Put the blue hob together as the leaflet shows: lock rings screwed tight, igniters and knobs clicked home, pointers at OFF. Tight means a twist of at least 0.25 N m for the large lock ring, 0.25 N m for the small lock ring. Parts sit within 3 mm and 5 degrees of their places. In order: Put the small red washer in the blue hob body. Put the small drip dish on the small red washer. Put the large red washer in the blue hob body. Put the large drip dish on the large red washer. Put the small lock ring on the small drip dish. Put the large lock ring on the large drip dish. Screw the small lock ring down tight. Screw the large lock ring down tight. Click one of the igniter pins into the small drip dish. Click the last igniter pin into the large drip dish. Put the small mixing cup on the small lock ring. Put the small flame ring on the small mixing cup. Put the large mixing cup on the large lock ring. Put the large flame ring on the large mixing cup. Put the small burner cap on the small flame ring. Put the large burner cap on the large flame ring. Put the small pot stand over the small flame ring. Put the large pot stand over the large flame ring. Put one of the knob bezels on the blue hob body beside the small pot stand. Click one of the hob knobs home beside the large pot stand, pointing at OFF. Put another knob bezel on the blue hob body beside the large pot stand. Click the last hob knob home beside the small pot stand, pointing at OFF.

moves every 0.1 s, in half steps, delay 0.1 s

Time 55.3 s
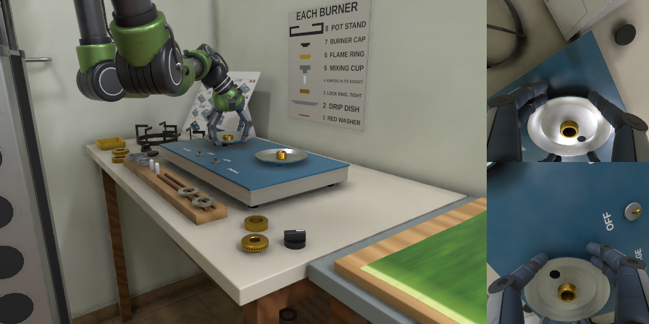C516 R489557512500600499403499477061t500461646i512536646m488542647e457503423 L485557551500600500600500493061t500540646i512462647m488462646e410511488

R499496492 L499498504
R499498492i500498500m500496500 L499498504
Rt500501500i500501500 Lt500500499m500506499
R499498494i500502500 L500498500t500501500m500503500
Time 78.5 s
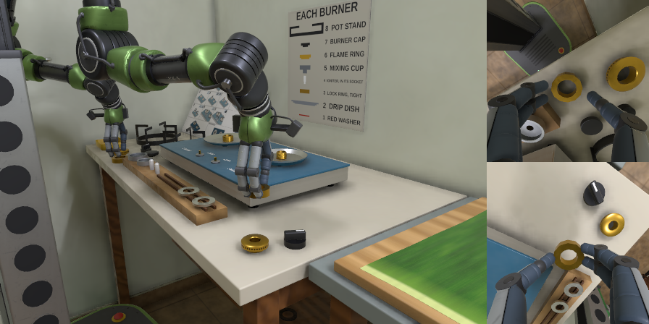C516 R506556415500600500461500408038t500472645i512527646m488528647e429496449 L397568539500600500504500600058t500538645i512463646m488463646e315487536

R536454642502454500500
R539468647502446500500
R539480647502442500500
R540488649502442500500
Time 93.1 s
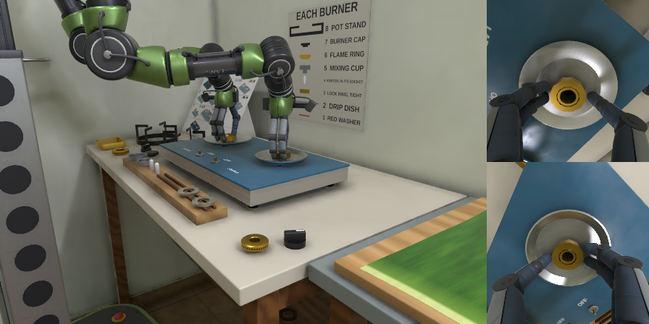C516 R523557474500600499482499402048t500467645i512532647m488532647e434496449 L486557531499600499543501590057t500538645i512464647m488464647e394488525

R498496502502386502500t500505500i500495500m500495500 L496494503504388499500t500495500i500505500
Rt500505500i500495500m500495500 Lt500495500m500505500
R496496501500472502500t500499500i500495500m500495500 Lt500495500i500505500m500505500
R496496499500498500500t500501500i500499500m500498500 L496496501500496500500t500495500i500499500m500500501
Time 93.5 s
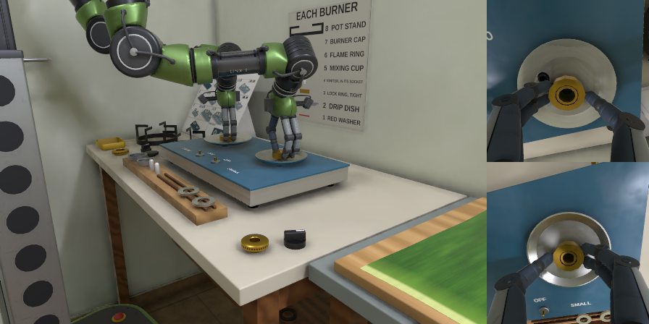C516 R523557475500600500546500411041t500470646i512528647m488529647e445495450 L486557532500600501479499598050t500534645i512467647m488466646e406481523

R496496499500542500500t500507499i500496499m500495499 L498498500498540500500t500499500i500501500m500501500
R498498500500588500500t500513497i500492498m500491498 L498500500498588500500t500494499i500506499m500506499
R498498500500624500500i500491498 L498500500500626500500t500489497i500510498m500510498
R498498500500644500500t500509498i500492498m500492498 L498498500502644500500t500487497i500512498m500511498
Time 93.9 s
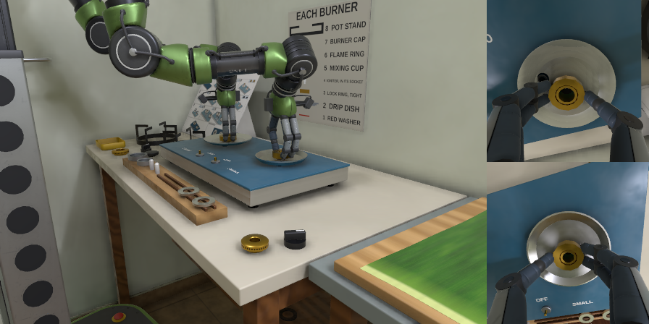C516 R523556475500600500534500406039t500471646i512527647m488528647e443495449 L486557532500600500491500600049t500533645i512467647m488466647e404483524

R498498500500652498500t500509498 L498498500502652498500t500487497m500511498
R498498500500654498500t500510497m500491497 L498498500502654498500
R498496500502648498500t500512497i500490497m500490497 L498498500502650498500t500486497
R498496500501642496500 L496498501501642496500t500487497
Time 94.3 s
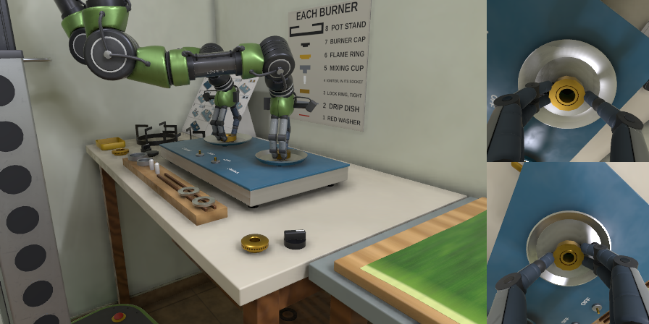C516 R523557474499600499458499409039t500471645i512527647m488527647e430496448 L487557532499600500564501577047t500532645i512469647m488468647e390489526

R498496500501612496500t500506499i500496499m500496499 L498498500501612496500t500494499i500504499m500505499
Rt500499500i500501500m500501500 Lt500499500i500499500m500499500
R498496502499506496500t500498500i500502500m500502500 L498498500499506496500t500501500i500498500m500498500
R498496502500446498500t500497500i500503500m500503500 L496498501498446498500t500502500i500497500m500497500
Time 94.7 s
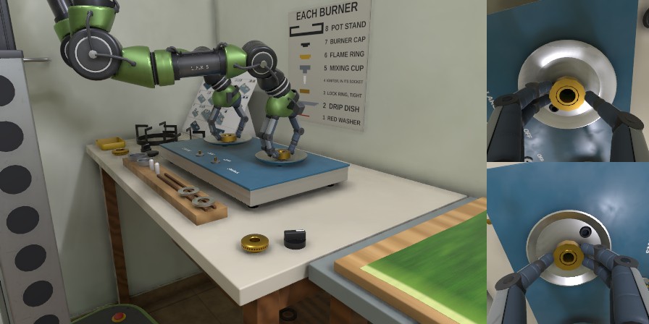C516 R523556474499600500412500453040t500471645i512527647m488528647e423496447 L487557532500600501597500523048t500533645i512469647m488468647e383492528

R498498500500400500500t500496500i500504500m500504500 L496498501498400500500t500503500i500496500m500496500
R498498500500372500500m500503500 L498498500500372500500t500503500
R500498502502356500500 L500498502502356500500
R500496502504348499500t500501500m500501500 L500498502504350497500t500501500
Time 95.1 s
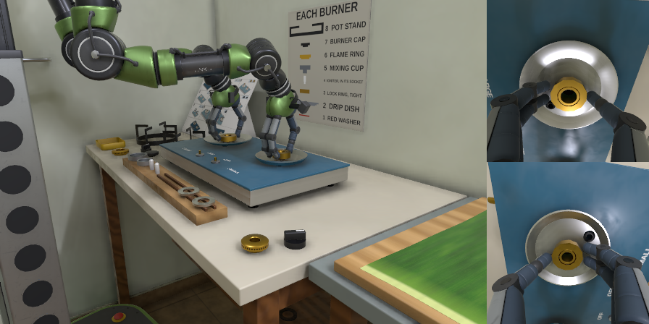C516 R523557474499600499436499424048t500467645i512531647m488532647e426496448 L486557532499600500582501557056t500537645i512465647m488464647e386491527

R500496502504346499500t500501500i500501500 L500496502504346497500i500499500
R498496502504344499500t500500501 L500496500504344499500
R496496503504362499500t500505500i500495500m500495500 L498494502504362499500t500495500i500505500m500505500
R496496503504406501500 L498494502502406500500
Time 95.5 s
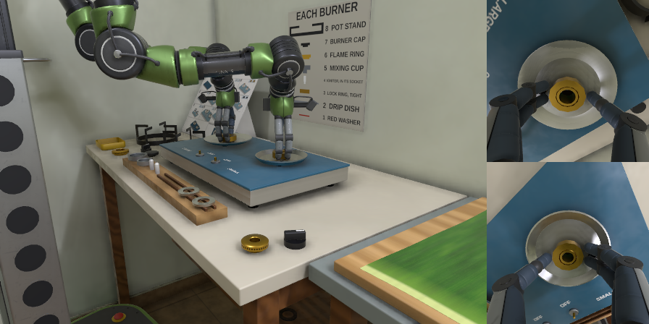C516 R523557474500600499511499401049t500467645i512532647m488532647e438496449 L486557532500600499515501599057t500538645i512464647m488463647e399485524

R496496501502450502500t500505500i500495500m500495500 Lt500495500i500505500m500505500
R496496499500482502500t500499500i500495500m500499500 Lt500495500i500501500m500505500
R496496499500514500500t500503499i500497499m500497499 L496498501500512500500t500498500i500502500m500502500
R498498500498560500500t500509497i500494498m500493498 L498498500500560500500t500494499i500506499m500506499
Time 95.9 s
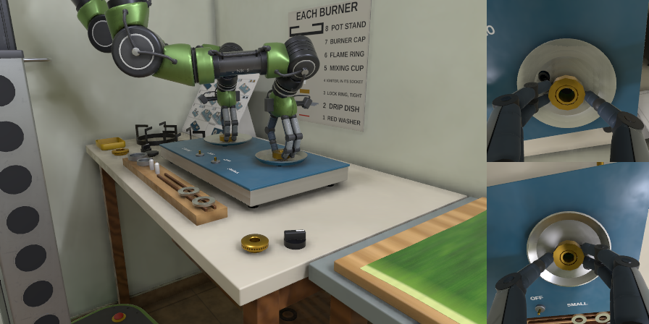C516 R523556475500600501549501413041t500470646i512528647m488529647e445495450 L486557532500600500475500597049t500533646i512467647m488466647e407481523

R498498500498604500500t500514496i500491497m500490497 L498498500500604500500t500489498i500511498m500510498
R498498500500634500500i500491498 L498498500500634500500t500487497i500512498m500511498
R498496500500648498500t500513497i500491498 L496498501502648500500t500486497i500512498m500512498
R498496500502652498500m500491498 L496498501502654498500
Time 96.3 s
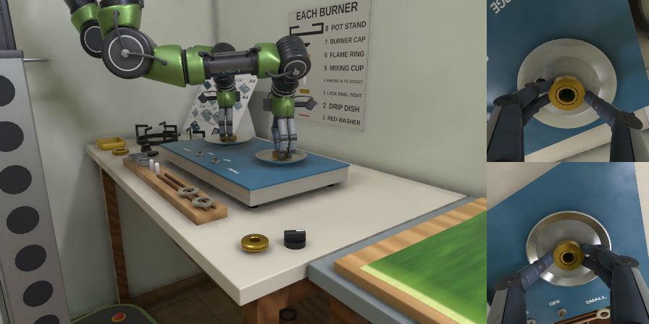C516 R523557475499600499510499400038t500472645i512527646m488527646e439496449 L487557532499600500516501599047t500532645i512468647m488468647e399485524

R498496500502652498500 L496498501502652498500
R498496500501648496500 L496498501502648498500
R498496500501634496500 L496496501501634496500
R500496500501596496500 L498496500501598496500
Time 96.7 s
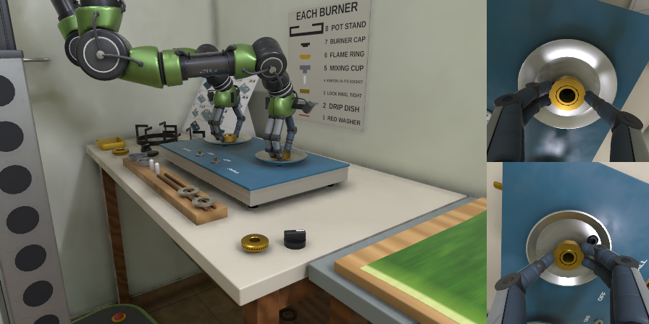C516 R523557474498600499435498424038t500472645i512527646m488527646e427496448 L487557531499600500583501556047t500533645i512469647m488469647e387491527

R500496500501556496500
hold
hold
hold
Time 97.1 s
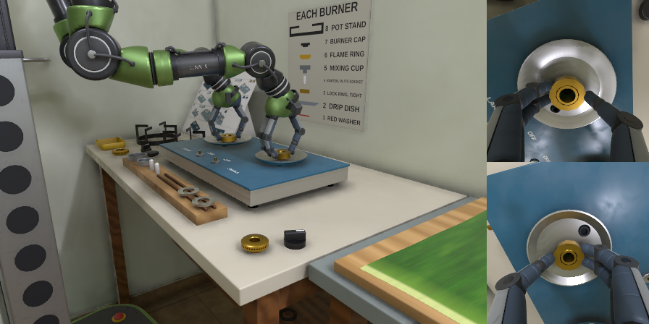C516 R523557474500600501410500457038t500472645i512527646m488527646e423496446 L487557531500600501598499518047t500533645i512469647m488469647e383492529

hold
R498496500
Rt500509498i500492498m500492498 Lt500489497i500508498m500508498
R498496500500498500500t500503500i500497500m500497500 L496498503500498498500t500496499i500503499m500503499
R498496500500490500500t500499500i500501500m500501500 L496498503500490500500t500501500i500499500m500499500
R498498500500456500500t500498500i500502500m500502500 L496498503500456500500t500502500i500498500m500498500
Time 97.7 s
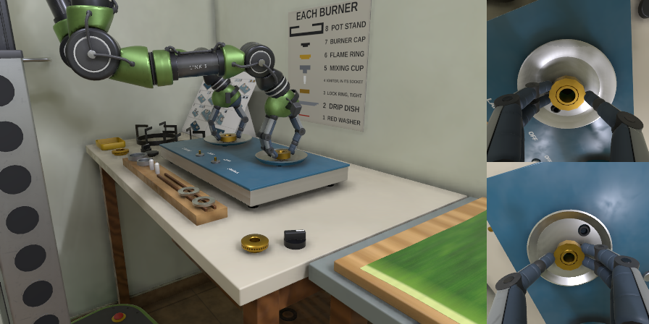C516 R523556474500600500409500458040t500472645i512528647m488529647e423496446 L487557531501600501598499517048t500533645i512468647m488468647e383492529

R496498501500418500500t500497500i500503500m500503500 L496498501500418500500t500503500i500497500m500497500
R496498501500384500500t500497500m500503500 L496498499500384500500t500504500i500496500m500496500
R496498503502364500500m500502500 L498498498500364498500t500504500
R498498502502352498500 L500496500502352498500
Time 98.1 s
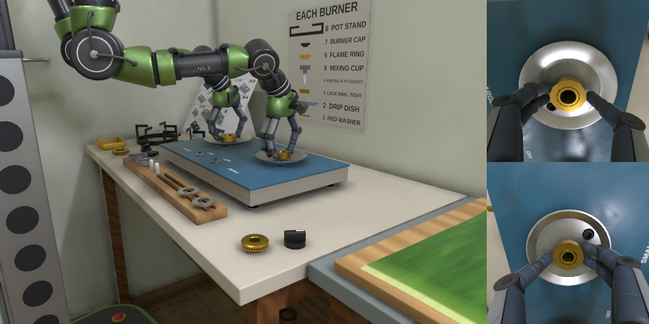C516 R523557474499600499434499425046t500468645i512531647m488532647e427496448 L486557532499600500583501556056t500537645i512465647m488464647e387491527

R500496502504346497500 L502496502502348498500t500501500i500498500
R500496502504344499500i500501500 L500496502504346499500
R498496500504346499500t500501500i500498500m500498500 L500496502504346499500t500498500i500502500m500502500
R498496500502378502500t500504500i500495500m500495500 L498496502504378499500t500495500i500505500m500505500
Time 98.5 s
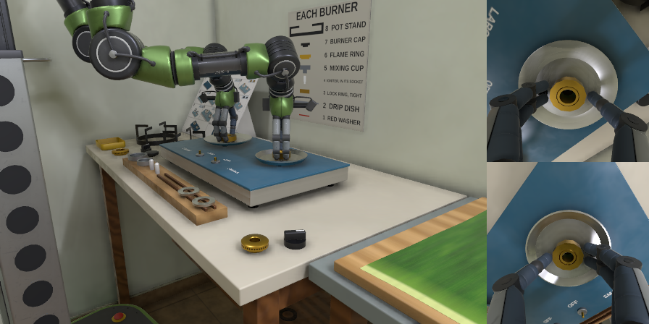C516 R523557474500600499499499400047t500468645i512531647m488532647e436496449 L486557532500600499527501596058t500539645i512463647m488463647e397487524

hold
R496496501t500501500i500495500m500495500 Lt500495500i500505500m500505500
R496496501500492500500t500499500i500495500m500499500 L494496501500492500500t500495500i500501500m500501500
R496496501500532500500t500502500i500499500 L496496501500532500500t500495500
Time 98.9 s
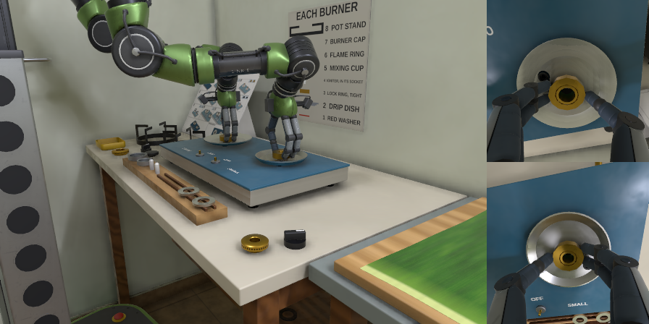C516 R523557475500600500549500413041t500470645i512527647m488528647e445495450 L487557532500600501476499597050t500534645i512467647m488466647e407481523

R498498500500578500500t500507499i500495499m500495499 L498498500498578500500t500497499i500504499m500504499
R498498500500618500500t500512497i500492497m500491498 L498498500500618500500t500493498i500509498m500509498
R496498501500642500500t500513496i500490497m500489497 L498498500500640500500t500488497i500512498m500512498
R496498501500652498500t500511497i500492498m500491498 L498498500502650500500t500487497i500511498
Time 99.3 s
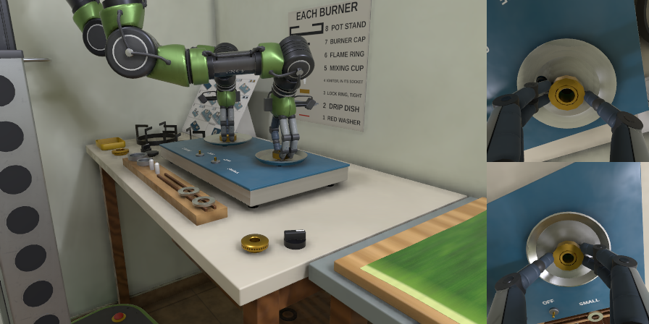C516 R523557474500600499512499401039t500471645i512526647m488527647e437496449 L486557532499600500515500599047t500532645i512468647m488467647e398486524

R498498500502654498500t500512497i500490497m500490497 L496498501502654498500m500511498
R498498500502650498500 L496498501502650498500
R498496500501644496500 L496498501499644496500
R498496502501620496500t500507499i500495499m500495499 L498496500501620496500t500492499i500505499m500506499
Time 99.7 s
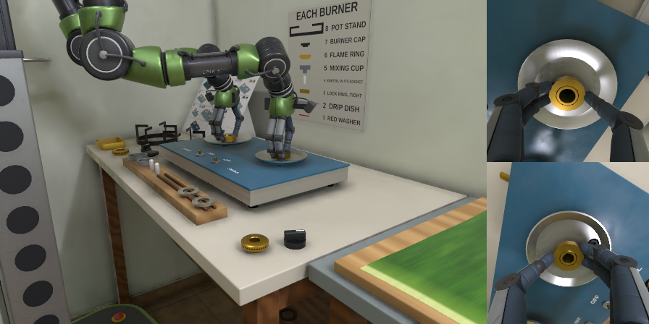C516 R523557474498600499436498423038t500471645i512526646m488527646e426496447 L487557531499600500582501558047t500533645i512469647m488468647e386491527

R498496502501578496500t500501500i500499500m500499500 Lt500499500i500500499m500501500
R498496502501520496500t500499500i500501500m500501500 L498496500499520496500t500501500i500498500m500498500
R498498502500458498500t500497500i500502500m500502500 L498498500500458498500t500502500i500497500m500497500
R498498500500410498500t500496500i500503500m500503500 L498498500498410500500t500503500i500496500m500496500
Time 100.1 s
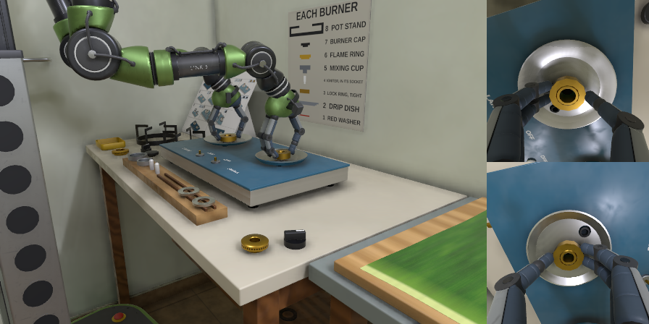C516 R523557474500600500411500453041t500470645i512527647m488529647e423496447 L487557531500600501598499522049t500534645i512468646m488467647e383492529

R498498500500376500500i500503500m500503500 L498500500500378500500i500496500
R500496502502358500500 L500498502500358498500t500502500
R500496502504350499500i500502500 L498498502502350498500
R500496502504346499500i500502500m500501500 L500496502504346497500i500499500m500499500
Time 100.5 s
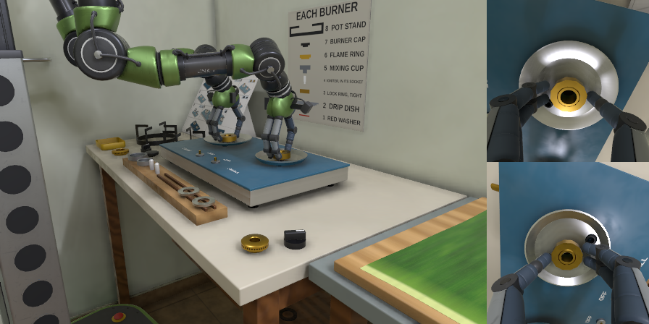C516 R523557474499600499457498410047t500466645i512531647m488532647e431496448 L486557532499600499565501576056t500537645i512464646m488464647e391489526

R498496502504346499500 L500496502504346499500
R498496502504356499500t500504501i500495500m500495500 L498494502504356499500t500495500i500505500m500505500
R496496503502396502500t500504500 L498494502504396501500
R496496501t500505500i500495500m500495500 Lt500495500i500505500m500505500
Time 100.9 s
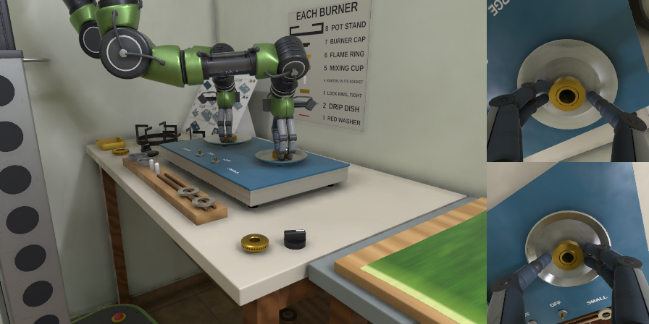C516 R523557474500600499526499404047t500467645i512531647m488531647e441496449 L486557532500600500500500600055t500537645i512465646m488464647e402484524

R496496501500478502500t500505500i500494500m500499500 Lt500500501i500501500m500505500
R496496501500504500500t500501500i500498500m500499500 L494498501500504500500t500497499i500503499m500504499
R496498501500550500500t500506499i500495499m500495499 L496498501498550500500t500491498i500507499m500508498
R498498500500596500500t500510497i500491497m500491498 L498498500498596500500t500486496i500510498m500511497
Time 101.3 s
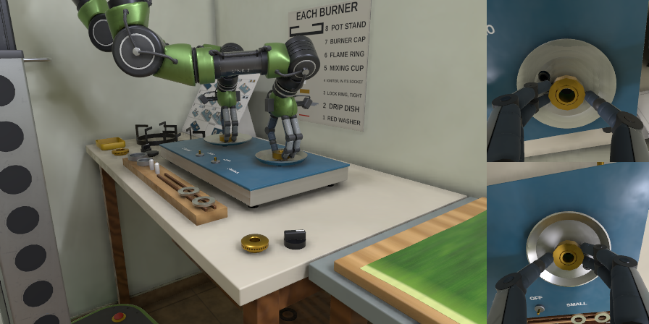C516 R523557475500600500549500413041t500470646i512527647m488528647e445495450 L486557532499600501475499597050t500534646i512467647m488467647e407480523

R498498500500630500500t500509497i500492497m500492498 L498498500500630500500i500510498
R498498500500646498500i500493498 L496498501500646498500t500487497i500511498m500512498
R498496500500652498500t500509498 L496498501502652498500
R498496500502652498500t500510498i500491498m500491498 L496498501502654498500
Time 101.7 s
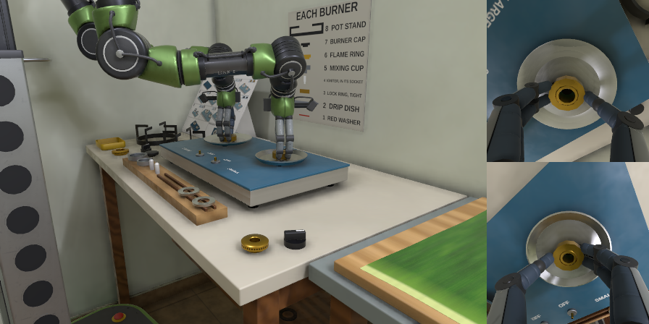C516 R523557474499600499494499400039t500471645i512527647m488527647e436496449 L487557532499600500532501595047t500532645i512469646m488468647e397487524

R498496500502648498500t500511497 L496498501501648496500
R498496500501640496500t500512497i500490498m500490498 L496498501501640496500
R498496502501606494500 L498496502501606496500
R500496502501564494500 L498496502499564496500
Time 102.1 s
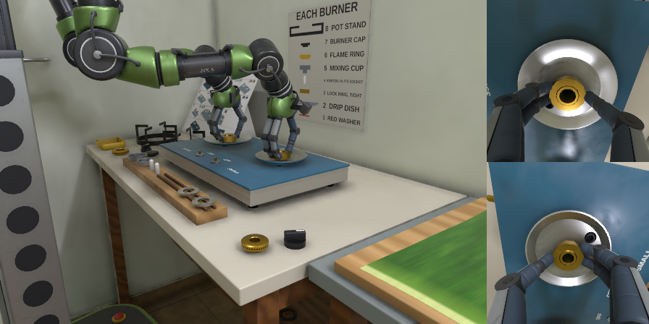C516 R523557474498600500419498442038t500471645i512526647m488527647e424496447 L487557531499600501593501536047t500533645i512470646m488469647e384492528

hold
hold
Rt500510497i500491497m500491497
Rt500512497i500490497m500490497
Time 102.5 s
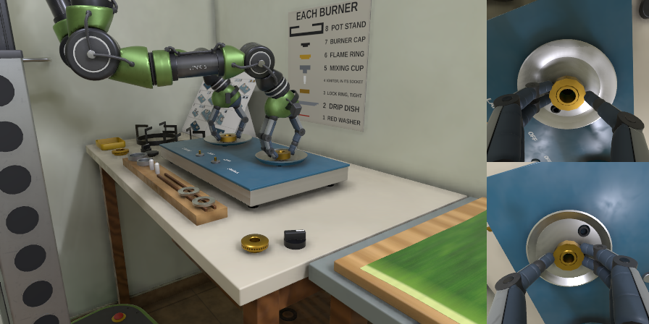C516 R523557474500600500409500458038t500472645i512527647m488527647e423496446 L487557531500600501598499517047t500533645i512469646m488469647e383492529

hold
Rt500509498i500491498m500491498 Lt500488498i500508499m500509498
R498496500500498500500t500504499i500496499m500496499 Lt500495499i500503499m500504499
R498496500500494500500t500499500i500501500m500501500 L496498503500494500500t500501500i500499500m500499500
R498496500500464500500t500498500i500502500m500502500 L496498501500464500500t500502500i500498500m500498500
R496496501500426500500t500497500i500503500m500503500 L496498501500426500500t500503500i500497500m500497500
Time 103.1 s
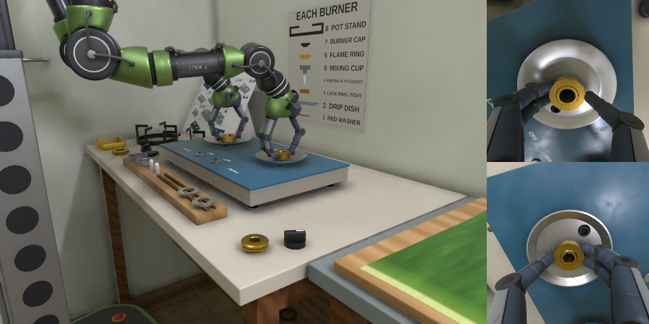C516 R523557474500600500409500458040t500471645i512528647m488529646e423496446 L487557532501600500598499517049t500533645i512468646m488467647e383492529

R496498501500390500500t500496500i500503500m500503500 L496498499500390500500t500504500i500496500m500497500
R498498500500366500500i500502500 L498498498500366500500i500497500
R498498502502352498500 L500498500502354498500
R500496502504346497500i500502500 L502496500504348497500i500499500m500499500
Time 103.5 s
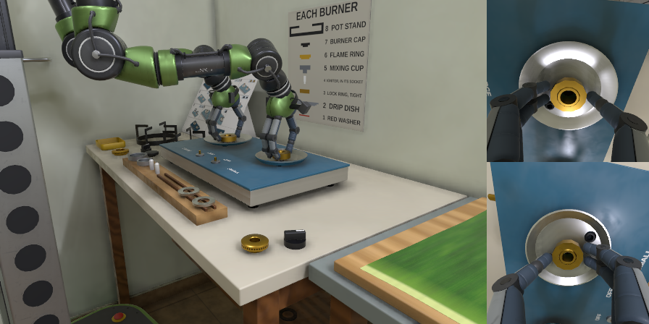C516 R523557474499600499438499421047t500467645i512531647m488532647e427496448 L486557532499600500580501560056t500538645i512465646m488464647e387491527

R500496502504344499500 L502496502504346499500i500499500m500499500
R498496502504344499500i500501500 L500496502504344499500
R498496502502370502500t500504501i500495500m500495500 L498496502504370499500t500495501i500505501m500505500
R496496503502416502500 L496496503504414499500i500505501
